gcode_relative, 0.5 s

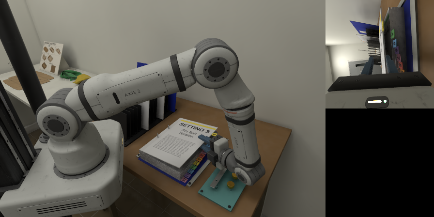R 479 117 75, -38 91 -15, 10 -12 -99, 35. Base. Camera 275 -510 609, 8 87 -49, 99 -14 -8

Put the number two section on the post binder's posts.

G91 G1 X5.9 Y8.1 Z50.9 A-0.3 B-4.5 C4.9 S14.4
